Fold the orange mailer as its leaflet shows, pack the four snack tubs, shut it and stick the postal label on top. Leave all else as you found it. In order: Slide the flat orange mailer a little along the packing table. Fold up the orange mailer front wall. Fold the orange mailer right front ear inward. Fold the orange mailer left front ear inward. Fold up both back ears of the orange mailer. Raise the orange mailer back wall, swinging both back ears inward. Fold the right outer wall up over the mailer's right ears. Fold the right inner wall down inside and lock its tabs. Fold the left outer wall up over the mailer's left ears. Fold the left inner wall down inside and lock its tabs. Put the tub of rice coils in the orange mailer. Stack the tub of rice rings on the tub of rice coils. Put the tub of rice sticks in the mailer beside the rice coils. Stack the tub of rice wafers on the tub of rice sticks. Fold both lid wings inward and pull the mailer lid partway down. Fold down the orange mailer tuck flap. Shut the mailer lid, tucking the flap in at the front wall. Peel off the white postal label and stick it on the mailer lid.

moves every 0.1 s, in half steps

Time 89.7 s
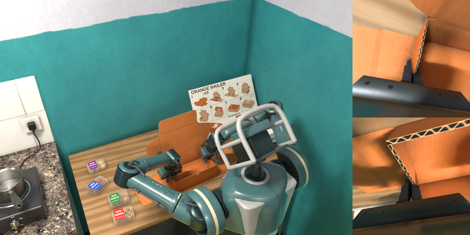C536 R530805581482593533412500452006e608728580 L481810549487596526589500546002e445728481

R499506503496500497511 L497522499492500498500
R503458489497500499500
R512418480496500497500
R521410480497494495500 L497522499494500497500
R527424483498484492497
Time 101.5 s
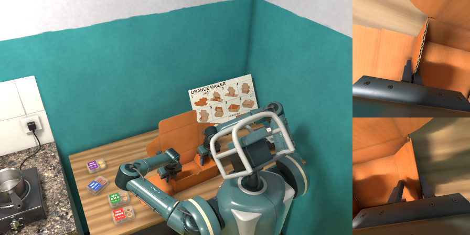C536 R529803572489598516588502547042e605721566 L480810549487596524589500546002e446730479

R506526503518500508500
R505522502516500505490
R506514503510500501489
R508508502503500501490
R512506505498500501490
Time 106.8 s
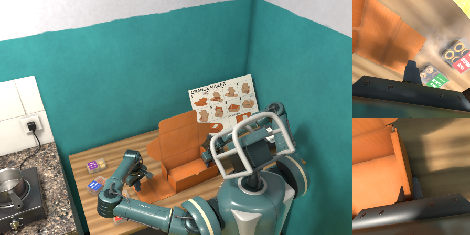C536 R533809574486595528588500547009e607722567 L445802526501600503426503433000e433733452

L468528492495572503500
L472532495496564505500
L481542499497540504500
L491548500498514501500
L498534501
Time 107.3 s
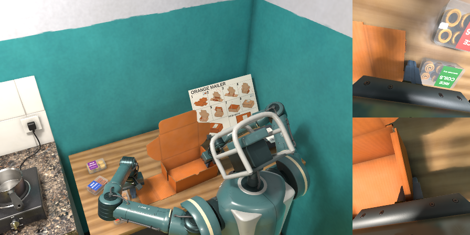C536 R533809574486595528588500547009e607722567 L440812525500600500406500466000e432738453

hold
hold
L504504507
L509502513500502500500
L513502516
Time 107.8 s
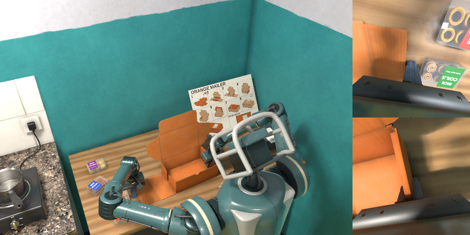C536 R533809574486595528588500547009e607722567 L441812526500600500406500467000e433738454

L513502511e503492510
L508502507
hold
hold
L507498505505498502500
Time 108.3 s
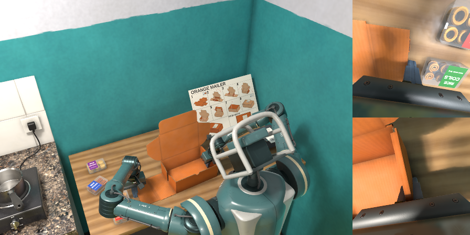C536 R533809574486595528588499547009e607722567 L442812526499600500406499466000e433737455

L508496502512498505500
L508494502518498508500
R501526502500500500500 L507494505525496512500
L507496505524492507500
L509498504520490498500
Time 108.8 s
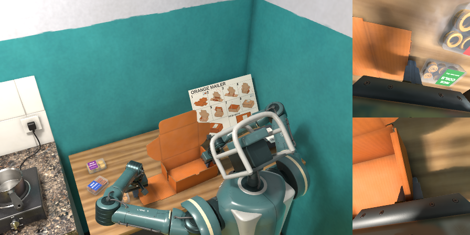C536 R533809574486595528588499547009e607722567 L442811526491598516408498462000e431737447

L507500505518488495500
L507500505518486495500
L506500503515486490500
L506498503512488484500
L506498503511488483500
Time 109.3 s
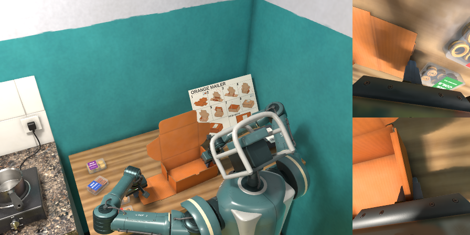C536 R533809574486595528588499547009e607722567 L443810526496595530414511450000e430739440

L506500503512488480500
L507500505515492473500
L507496505515498469500
L507482505511504471500
L508472507503510476500
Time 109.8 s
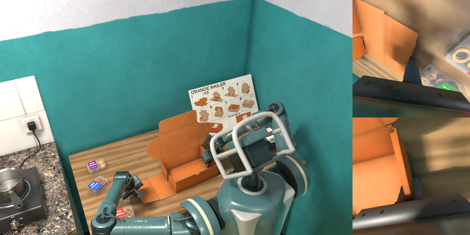C536 R533809574486595528588499547009e607722567 L443808526516591539421536450000e430742432

L512464509496518477500
L517460514494522476500
L525452516490520474500
L531446519489516472500e502486545
L538444523493510474500e503484535
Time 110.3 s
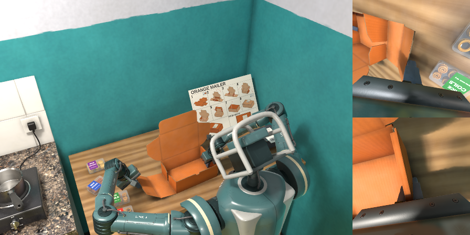C536 R533809574486595528588499547009e607722567 L448795529542587527423550459000e430741439

L542446527498506480512e503486530
L545452528501504486500
L548458529503502489525
L548468529503500494500
L549474530503500494520
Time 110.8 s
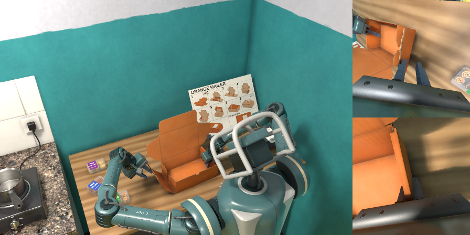C536 R533809574486595528588499547009e607722567 L461784536551582527428558462029e431738445

L549484530
L548492529502500495517
L545500528
L542504527503500496515e505494522
L537508526
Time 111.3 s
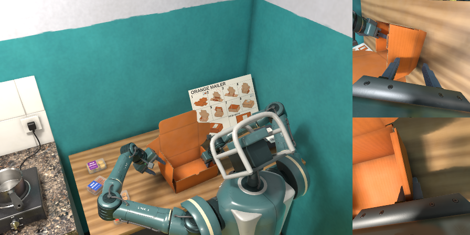C536 R533809574486595528588499547009e607722567 L473782542554579529430561463061e432737452

L530508522499500498511
L526510518
L526512518502500499503
L526518518503500496500
L525520516502500495500
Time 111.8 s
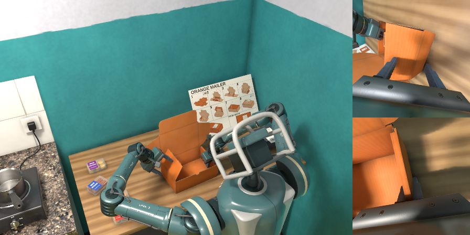C536 R533809574486595528588499547009e607722567 L481785546556578529432563464072e434738457

L516512512
L506506506501500497500
hold
hold
L511512512507500487500
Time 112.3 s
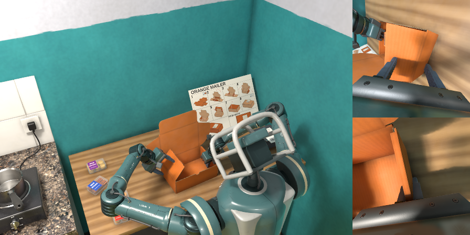C536 R533809574486595528588500547009e607722567 L483786547558576531433566465072e434739458

L522522520513498477497
L518522515504498491500
L509514509492500514500
L507510508487500526500
L506510506485500527500e516454533
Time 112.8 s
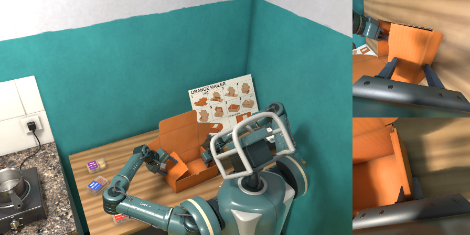C536 R533809574486595528588499547009e607722567 L486790550555578530431563463069e435740461

L505510504483500527500e518458538
L502510504483500527496e520462537
L502512504485500527500
L500512504485500527494
L502512504485500527500
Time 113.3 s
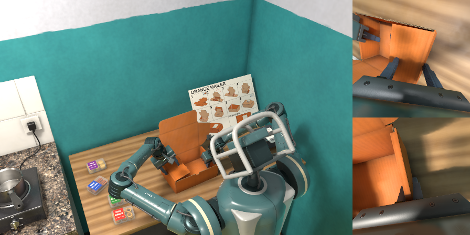C536 R533809574486595528588499547009e606722567 L487792550533593518418538456064e440730470

L502512504485500527500
L502514504485500527500
L502514504486500524494
L499520503483500527500
L502526504484500529494
